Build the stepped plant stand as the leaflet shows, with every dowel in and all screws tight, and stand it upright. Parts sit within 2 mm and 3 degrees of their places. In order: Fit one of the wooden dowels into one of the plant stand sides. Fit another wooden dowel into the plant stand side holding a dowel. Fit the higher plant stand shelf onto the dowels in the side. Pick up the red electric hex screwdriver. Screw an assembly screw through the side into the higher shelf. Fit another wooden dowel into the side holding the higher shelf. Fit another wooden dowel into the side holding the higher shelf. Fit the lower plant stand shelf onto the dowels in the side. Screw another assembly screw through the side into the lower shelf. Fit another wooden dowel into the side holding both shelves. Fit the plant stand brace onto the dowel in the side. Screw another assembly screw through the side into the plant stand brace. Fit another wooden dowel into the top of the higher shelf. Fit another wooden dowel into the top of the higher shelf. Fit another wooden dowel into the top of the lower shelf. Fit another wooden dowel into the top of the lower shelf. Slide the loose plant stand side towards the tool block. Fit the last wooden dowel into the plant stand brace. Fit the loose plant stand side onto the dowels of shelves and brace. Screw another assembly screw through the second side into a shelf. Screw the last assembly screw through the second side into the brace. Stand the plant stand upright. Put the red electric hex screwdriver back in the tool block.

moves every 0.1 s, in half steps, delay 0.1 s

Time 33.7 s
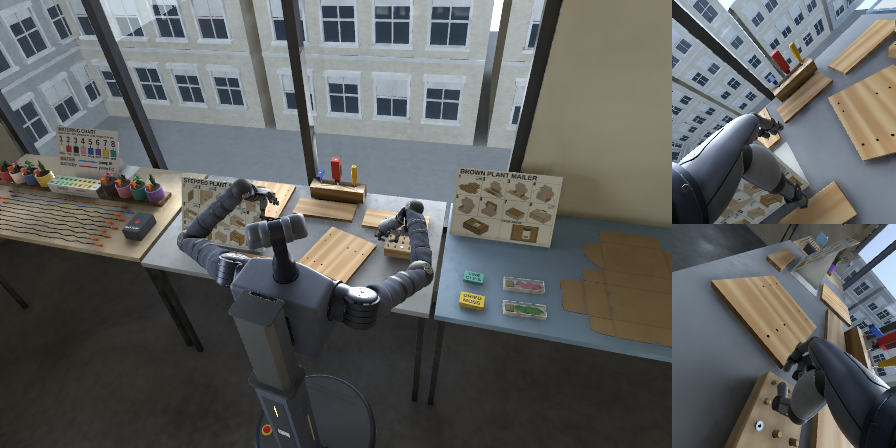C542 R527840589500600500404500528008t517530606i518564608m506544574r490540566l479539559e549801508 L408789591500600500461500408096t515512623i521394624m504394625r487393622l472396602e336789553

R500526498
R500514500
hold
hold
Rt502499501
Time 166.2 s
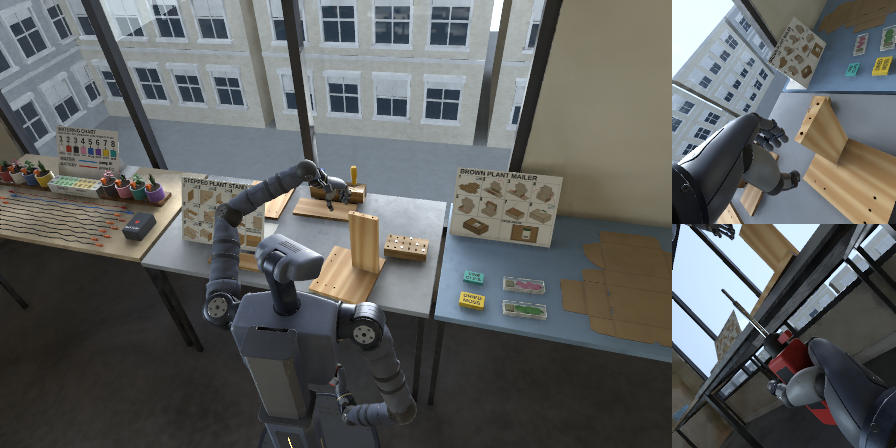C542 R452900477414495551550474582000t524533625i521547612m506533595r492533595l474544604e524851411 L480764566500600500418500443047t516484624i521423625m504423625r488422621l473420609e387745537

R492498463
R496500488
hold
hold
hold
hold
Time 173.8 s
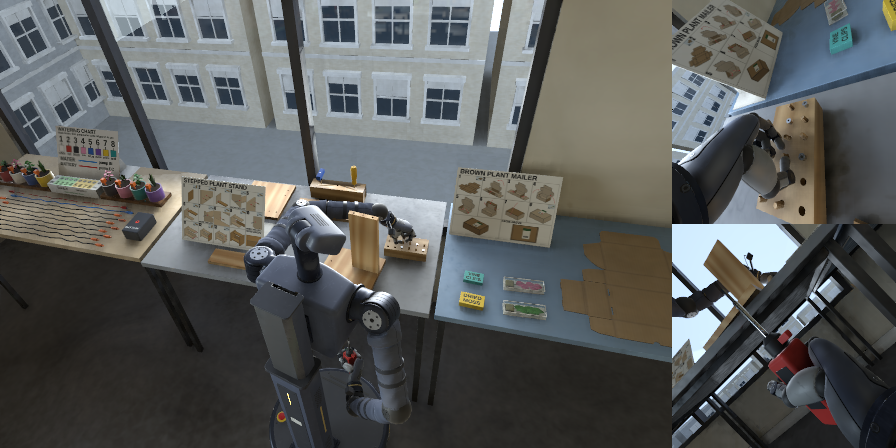C542 R474899498437494577576474560000t524533625i521547612m506533595r492533595l474544604e520850413 L545844591500600500403500475002t517465606i518440608m506456574r490460567l478461560e441787586

Li500505500
Lt500499500i500505500
Lt500498500i501505500
Lt500497500i500505499
Lt500500499i500501499r500500499
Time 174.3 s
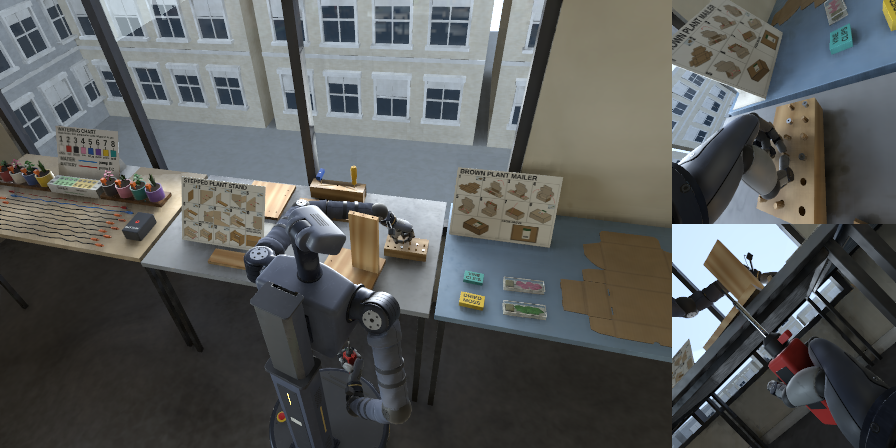C542 R474899498437494577576474560000t524533625i521547612m506533595r492533595l474544604e520850413 L545844591500600500403500475000t517464607i519446609m506457574r490460567l478461560e441787586

Lt501498498i501503497m500500498r500500497l501500498
Lm500500497
Lt501496498i501504498r500500497l501500497
L500500500t500497499i500503499m500500497r500500497
Lm500500497r500500497l500500498
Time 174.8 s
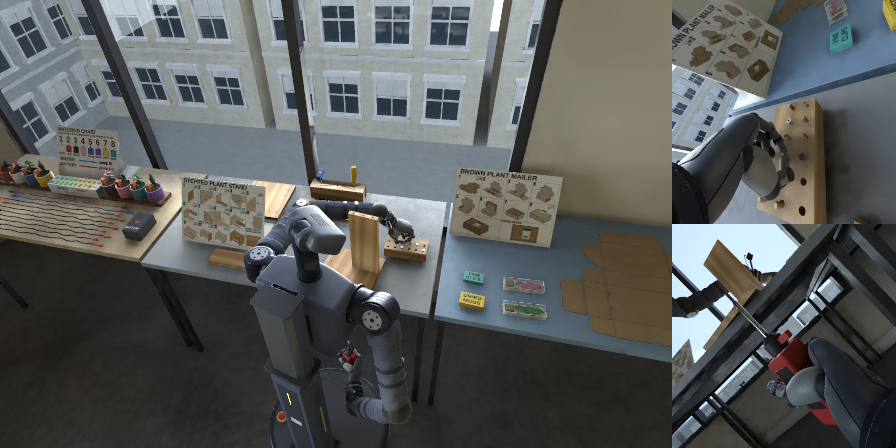C542 R474899498437494577576474560000t524533625i521547612m506533595r492533595l474544604e520850413 L545844591500600500403500475000t518464606i519446608m506456571r490460563l479461557e441787586

Li500502499m500500497l500499498
Lr500499498 E501501
E514509
E540525
E574546
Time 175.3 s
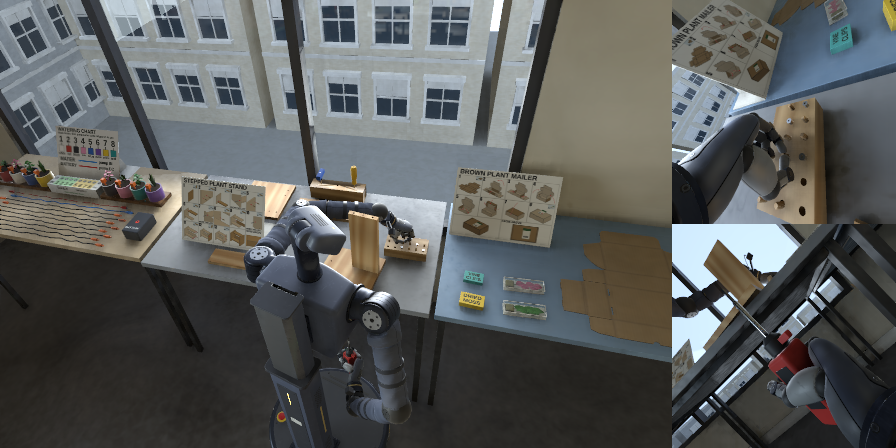C542 R474899497437494577576474560000t524533625i521547612m506533595r492533595l474544604e520850413 L545844591500600500403500475000t517464606i519446608m506456568r490459560l479460555e441787586

E605564
E623575
E625576
E610567
E580549
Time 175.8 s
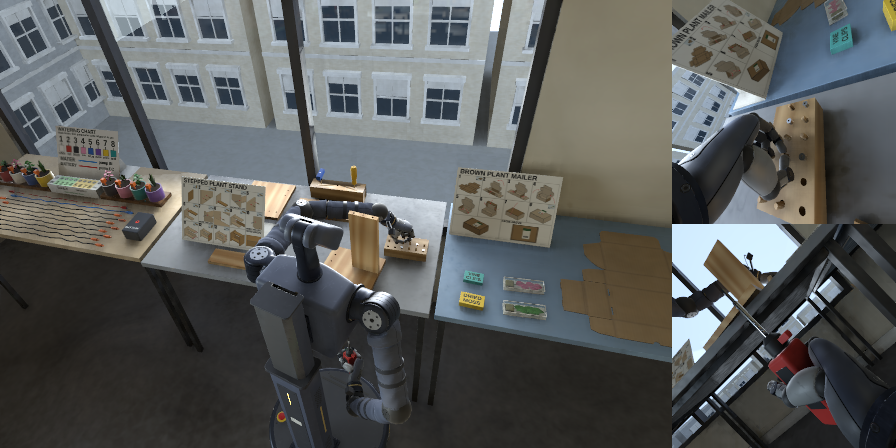C542 R474899498437494577576474560000t524533625i521547612m506533595r492533595l474544604e520850413 L545844591500600500403500475000t517464606i519446608m506456568r490459560l479460555e441787586

hold
hold
hold
hold
hold
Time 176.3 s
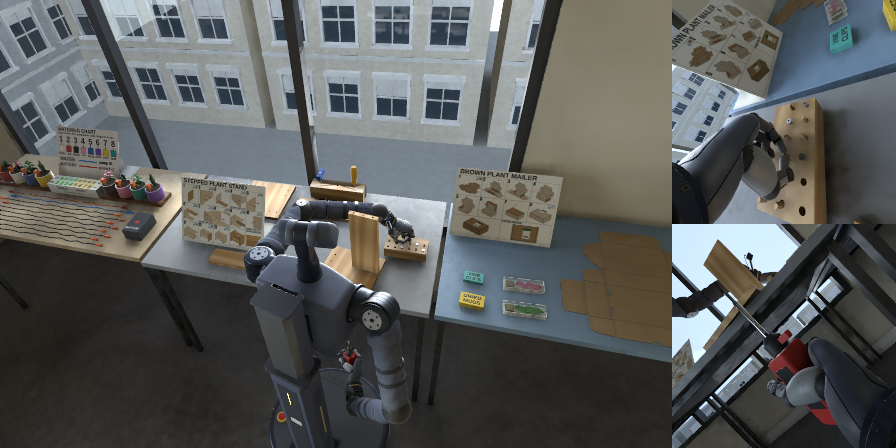C542 R474899498437494577576474560000t524533625i521547612m506533595r492533595l474544604e520850413 L545844591500600500403500475000t517464606i519446608m506456568r490459560l479460555e441787586

hold
hold
L500484500
L500464500
L500442500e495464503
L493434504500504498500
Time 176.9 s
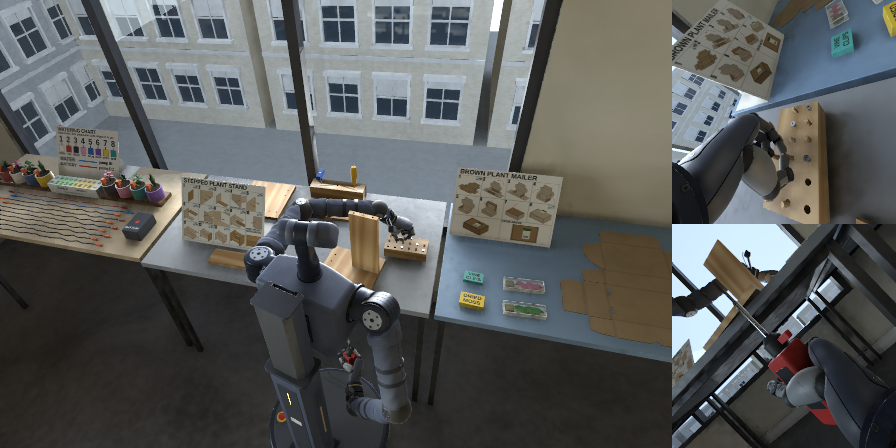C542 R474899498437494577576474560000t524533625i521547612m506533595r492533595l474544604e520850413 L545837591500600500403500475000t517464606i519446608m506456568r490459560l479460555e441783586

L464444524500514500500
L433460544500524500500
L413472556500532500500
L405480554498534500500
L401482545498536500500e419506512
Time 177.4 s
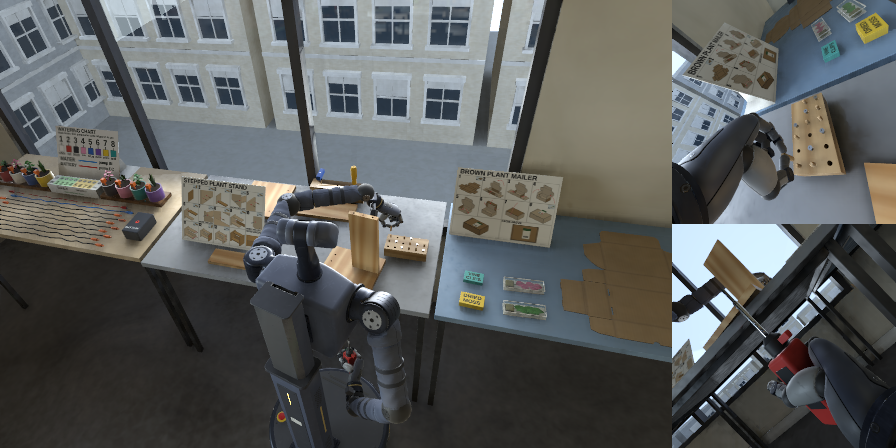C542 R474899498437494577576474560000t524533625i521547612m506533595r492533595l474544604e520850413 L527826602500600500400500497000t517464606i519446608m506456568r490459560l479460555e425781591

L399484535500538500500i500503499
L394484521500538500500t501496498i501504498m500500499l500500499
L389488508498538502500m500499498r500499498
L391492494498538502500t501495498i501505498m500500497l500499498
L393496477498538502500t500495498m500500497r500499498
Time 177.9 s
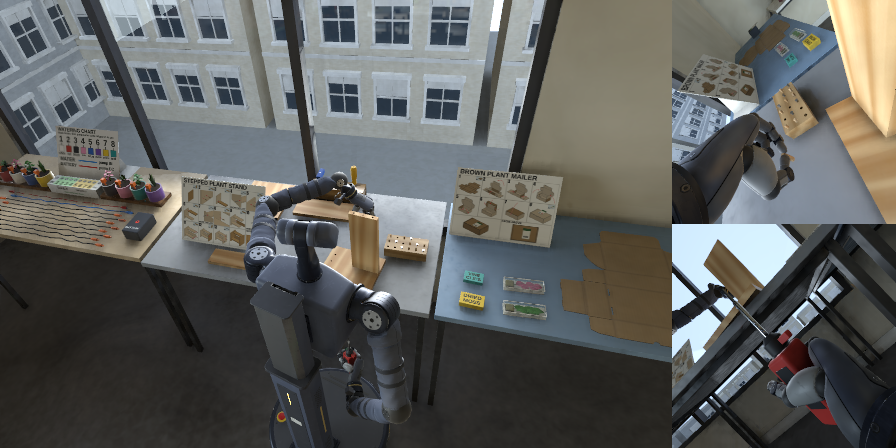C542 R474899498437494577576474560000t524533625i521547612m506533595r492533595l474544604e520850413 L499823606501600500405500531000t518464606i519446608m506456566r490458559l478459554e403784591

L400500457498536502500m500500498r500499498l500499498e420504486
L405504444498532502500e416500480
L415510432498528502500e424500479
L425514421498526500500
L437518411498524500500
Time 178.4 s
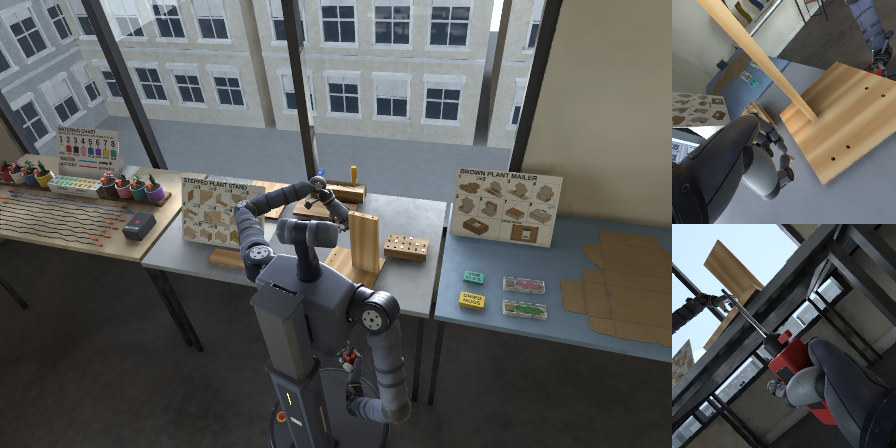C542 R474899498437494577576474560000t524533625i521547612m506533595r492533595l474544604e520850413 L475824591501600500418500557000t517464606i519446609m506456564r490457557l478458552e381785586

L448522404498522502500
L459528400498518502500
L471532396498514502500
L483536395498512500500e484508489
L497540396500510500500t501496498i501504497e498508498
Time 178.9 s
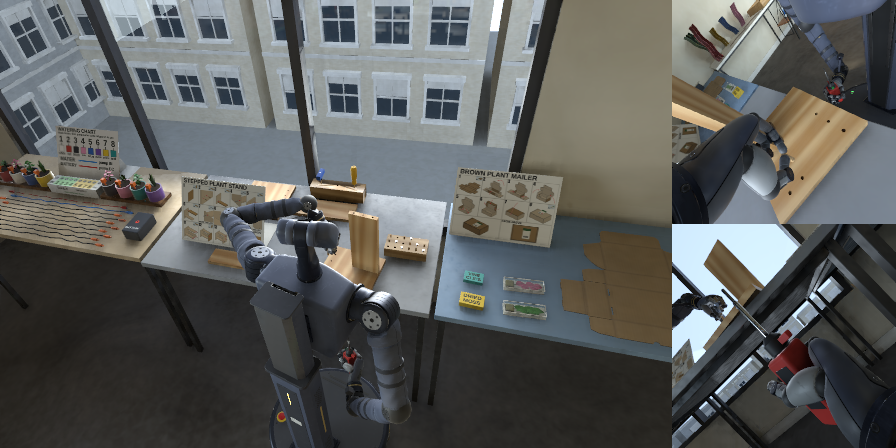C542 R474899497437494577576474560000t524533625i521547612m506533595r492533595l474544604e520850413 L465831567500600500427500569000t517464606i519446609m506456564r490457557l478458552e372787581

L510544400t501495498
L521546404498502500500
L525542420m500499499
L524534438
L516518466
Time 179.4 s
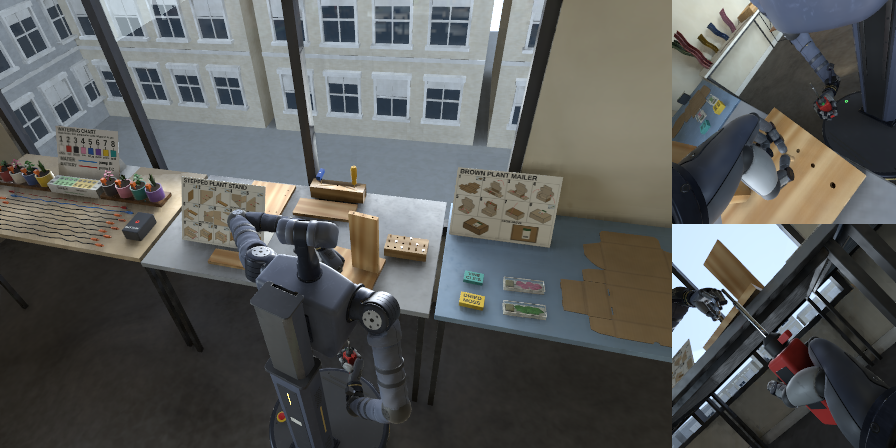C542 R474899498437494578576474560000t524533625i521547612m506533595r492533595l474544604e520850413 L470843541500600500430500571000t518464607i519446608m506455564r490457557l478458552e380794584

Lt500496498
L500500500i500504498m500501501
Lt500497498i500503498m500501502r500501501l501501501
Lm500501503r500501502l501501502
Lm500500503
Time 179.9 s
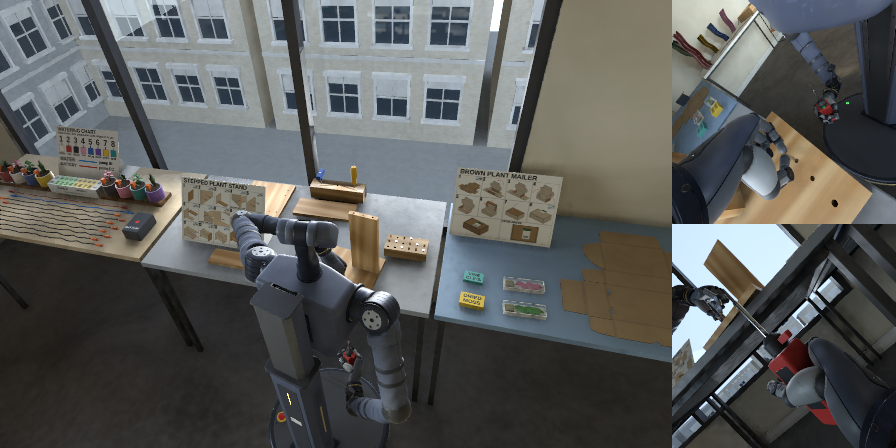C542 R474899498437494577576474560000t524533625i521547612m506533595r492533595l474544604e520850413 L470844540500600500430500571000t518464606i519446608m506456565r490458557l478459552e381795584

L500500500t501496498i501504498m500500503r500501502l500501502
L498510500497500496500t501491496i502508495l500500501
L498520502495500495500t502486493i503513492m500500499r499500500
L498520502495500497500t502485491i503514490m500500497r499499498l500499498
L500514500t502484491i503515490
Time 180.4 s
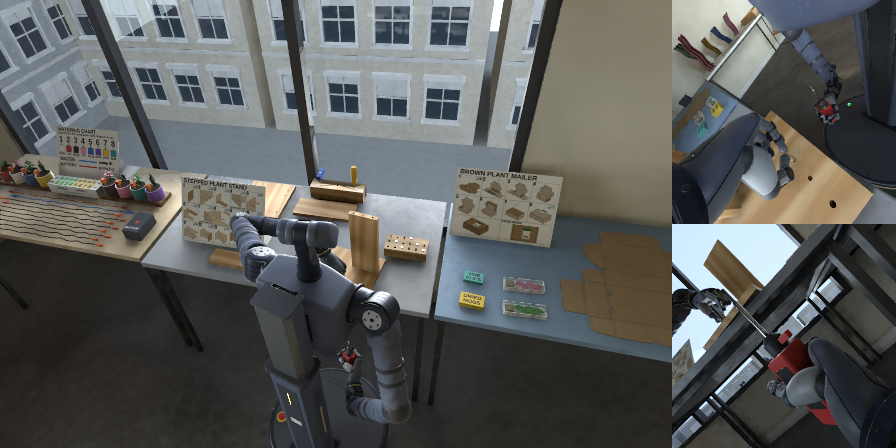C542 R474899498437494577576474560000t524533625i521547612m506533595r492533595l474544604e520850413 L470846540502600498430503571000t518464607i519446609m506456567r490459560l478460554e379796583

Lm500500497r500499497
L500502500m500499498l500499498
Lt502481488i504518487r500499498
Lt503478485i505520484
Lt504474481i506524480
L500506500t504472478i507526477
L500512500t504470475i507527474
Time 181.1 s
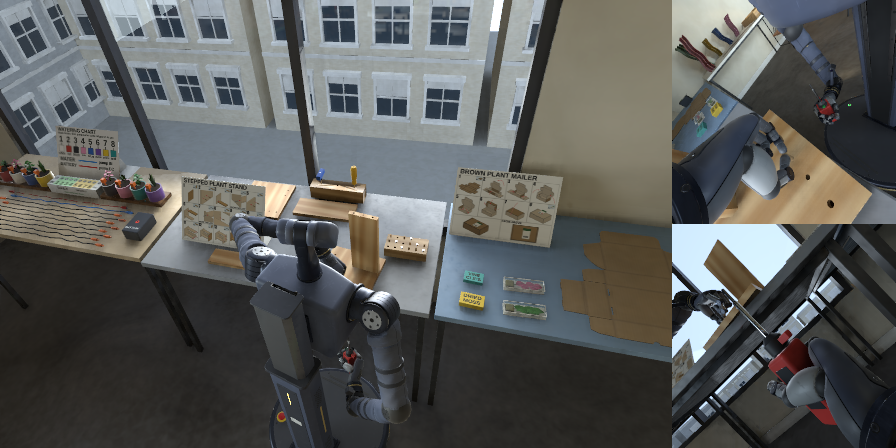C542 R474899497437494577576474560000t524533625i521547612m506533595r492533595l474544604e520850413 L470847540502600497430504571000t518464607i519446609m507455563r490457556l478458551e378797582

L500514500
L502516500
L502520500
L502522500
L502522498
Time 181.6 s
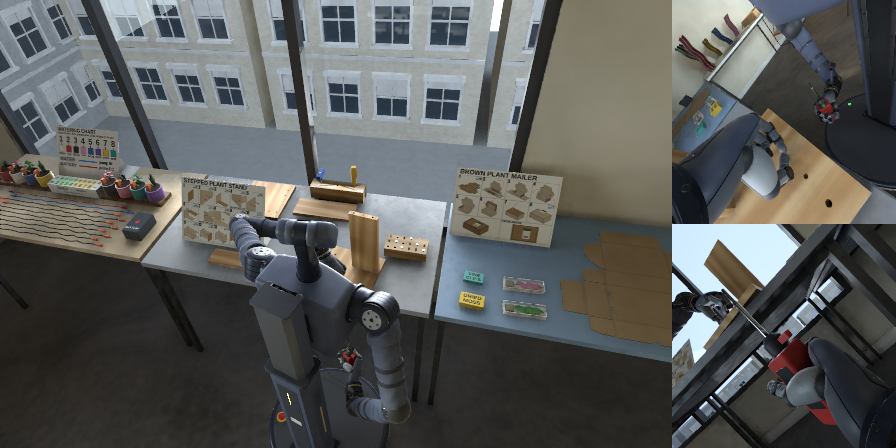C542 R474899497437494577576474560000t524533625i521547612m506533595r492533595l474544604e520850413 L470849540503600497430504571000t518463606i519445608m507455563r490457556l478458551e378798582

L502526498
L502528498
L502498500500500500500
Lt505471478i507529477
hold
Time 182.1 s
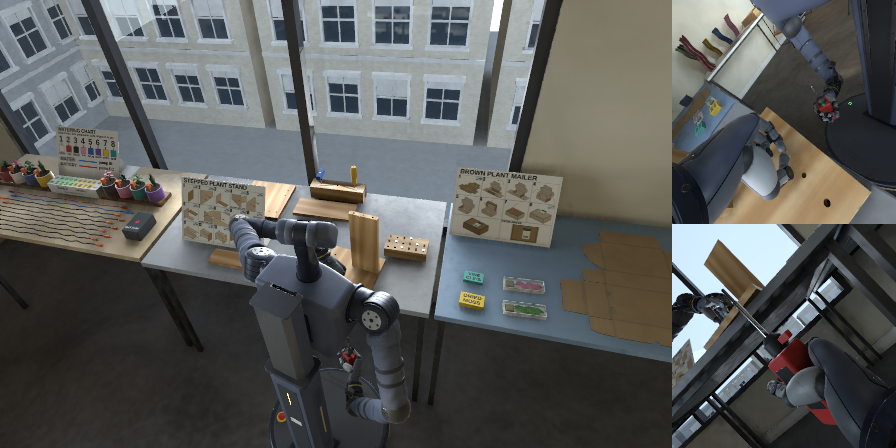C542 R474899498437494577576474560000t524533625i521547612m506533595r492533595l474544604e520850413 L470850540503600497430504571000t518462606i519444608m507455563r490457556l478458551e378798582

hold
Lt505472475i508529474
hold
Lt503480485i505522485
L502498498t501495497i501506497
L502494498t500501500i500499500
L500492500t500502500i500497500
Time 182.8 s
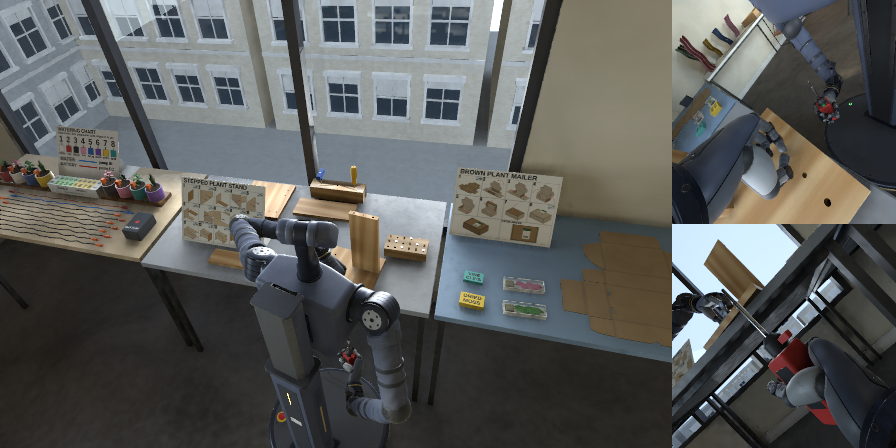C542 R474899497437494578576474560000t524533625i521547612m506533595r492533595l474544604e520850413 L470850540503600497430504571000t518463607i519445609m507455563r490457556l478458551e378798582

L500486500t500503500i500495500
L500476500t500506500i499494500m500500501r500500501l500500501
L500470500t500507500i499494500m500501505r500502504l501502503
Lt500505500m500502507r500501504l501503504
L500494498t500502500m500502508r500502507l501501503
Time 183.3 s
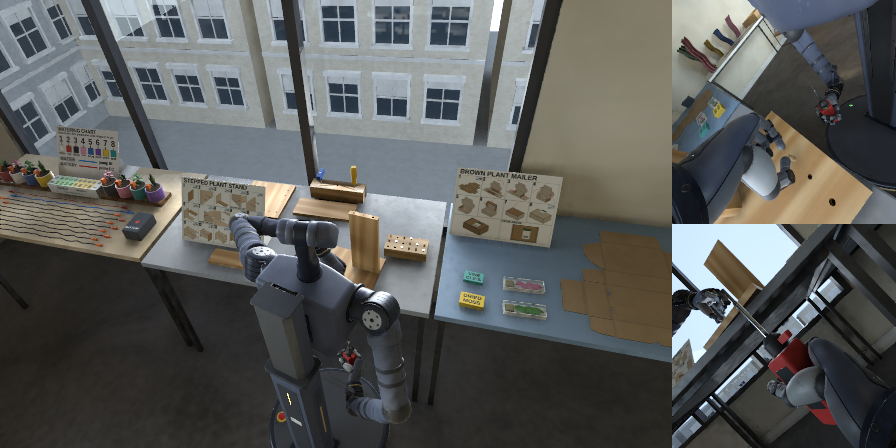C542 R474899498437494577576474560000t524533625i521547612m506533595r492533595l474544604e520850413 L470844540503600497430504571007t517469607i518438608m507456566r490458558l478459553e378796583

Lm500500506l500500502
L500500500r500500504l500500502
L500500500r500500502
R500494500 L500496500m500500501r500500502l500500502
R500486500e500486500 L500488500e502484502
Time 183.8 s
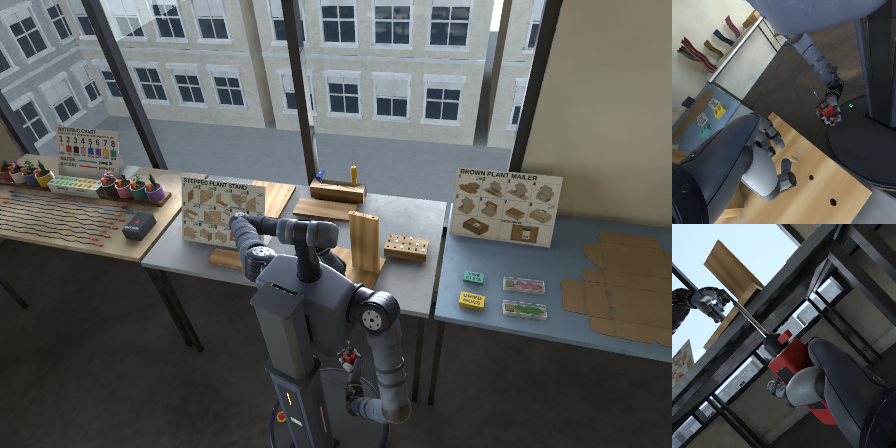C542 R474899498437494577576474560000t524533625i521547612m506533595r492533595l474544604e520850413 L470844540503600497430504571009t517470607i518436608m507456573r490459564l478460556e378796583

R500478500e498476502 L500478500l501500502e502474502
R500472498e498470502 L500472500e502470500
R500466500e500464500 L500466500e502466500
R500458500e500458498 L500458500l500500501e502458502
R500450500e503454495 L500450500e502454502
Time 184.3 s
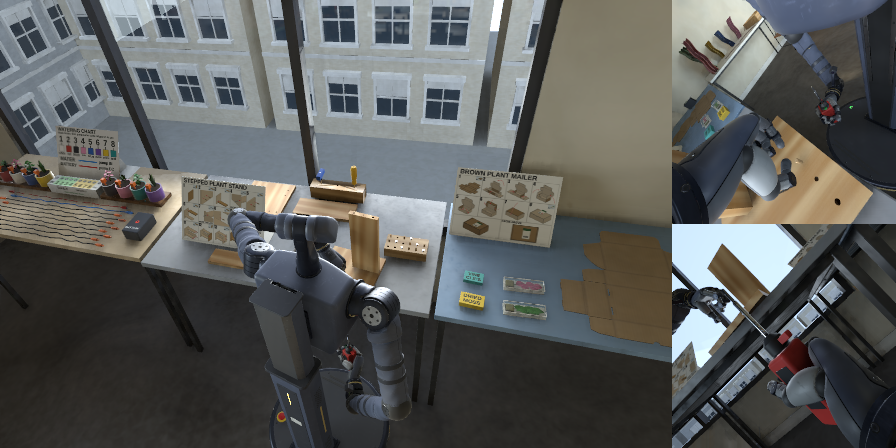C542 R474892498437494578576474560000t524533625i521547612m506533595r492533595l474544604e520841413 L470836540503600497430504571008t517470607i518436608m507457574r490460566l479460559e378787583

R500446500e505452493 L498448500e500454502
R500450500e503454495 L498452500e500456500
R500454500e501456496 L500454500e502456502
R500460498e500458500 L500460500e502460502
R500458498e500458498 L500458500e502458502
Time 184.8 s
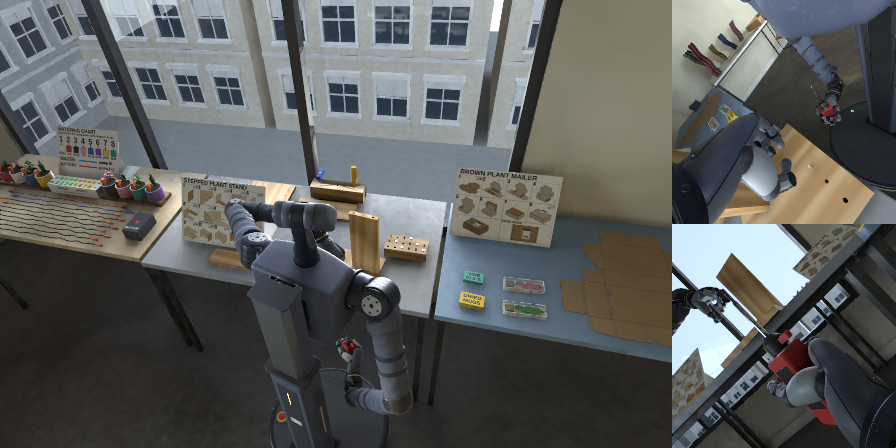C542 R474878498437494578576474560000t524533625i521547612m506533595r492533595l474544604e520829412 L470823540503600497430504571008t517470607i518436608m507457574r490460566l478460559e378775583

R500458500e500458500 L500460500e502460502
R500456500e500458500 L500458498e502460500
R500456500e500456500 L500456498e502458500
R500454500e500456498 L500454500e502456502
R500458500e500458498 L500458500e502456502
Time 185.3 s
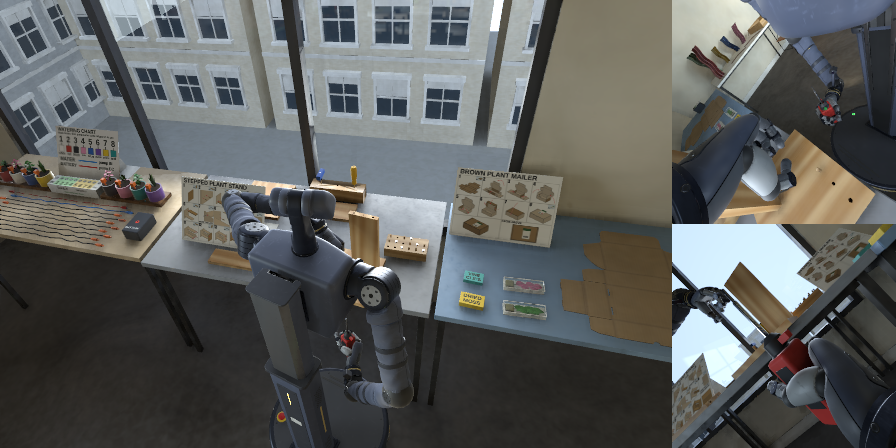C542 R474867498437494578576474560000t524533625i521547612m506533595r492533595l474544604e520818412 L470812540503600497430504571008t517470607i518436608m507457574r490460566l478460559e378763583

R500460500e500460500 L500460500e502460500
R500460500e500460500 L500462500e500460500
R500460500e500460500 L500462500e500460500
R500458500e500458498 L498458500e500460500
R500458500e500458500 L500458500e500460500
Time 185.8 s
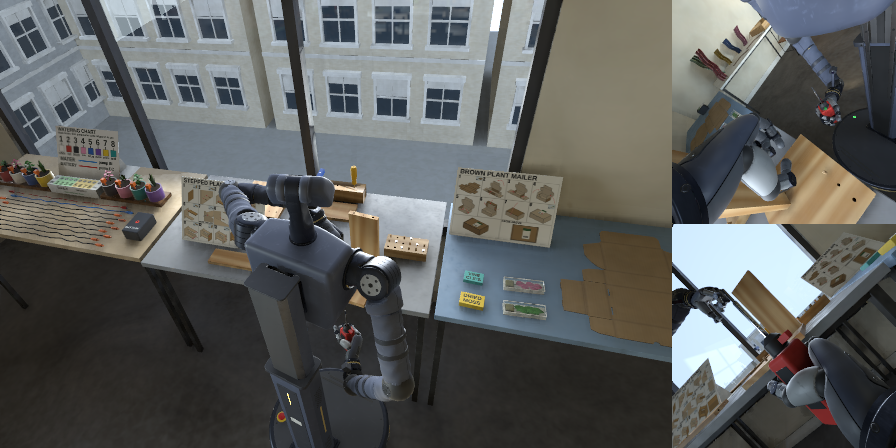C542 R474856498437494578576474560000t524533625i521547612m506533595r492533595l474544604e520807412 L470801540503600497430504571008t517470607i518436608m507457574r490460566l478460559e378752583

R500456498e502456500 L500458500e502458502
R500458500e500458500 L500460500e502458502
R500458500e500458498 L500458500e502458502
R500460500e500460500 L500460500e502460500
R500458500e500458500 L500460500e502460500
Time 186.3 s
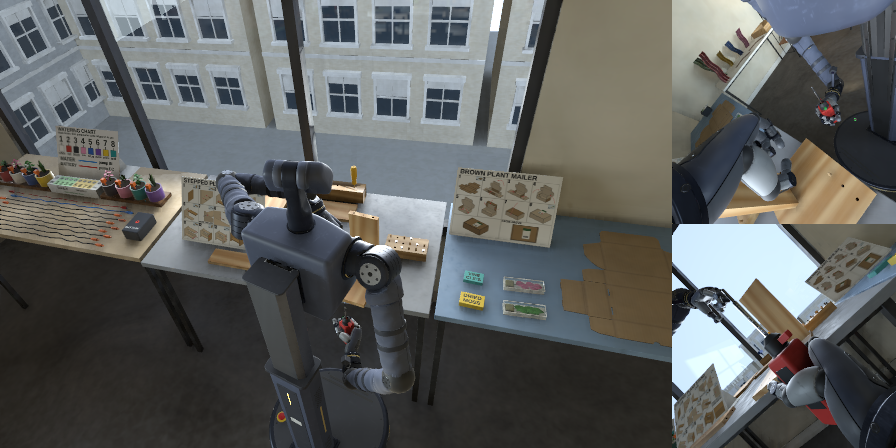C542 R474845498437494578576474560000t524533625i521547612m506533595r492533595l474544604e520795412 L470789540503600497430504571008t517470607i518436608m507457574r490460566l478460559e378741583

R500456500e500456498 L500456500e502458500
R500456500e500456498 L500456500e502458500
R500458500e500458500 L500458498e500458500
R500456500e502458500 L498458498e502456502
R500456500e500458500 L498458500e502458502
